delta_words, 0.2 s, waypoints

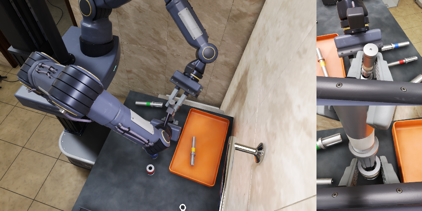R 53 808 455, 26 67 70, 94 0 -35, 38. L 53 695 457, -53 58 -62, -76 0 65, 21. Camera 844, 0 83 55, 100 0 0

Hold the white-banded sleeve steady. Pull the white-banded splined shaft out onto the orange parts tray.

R up 1 tipaway 0 close 10 L right 4 up 1 tipnear 1 cw 1 tipright 2 close 21
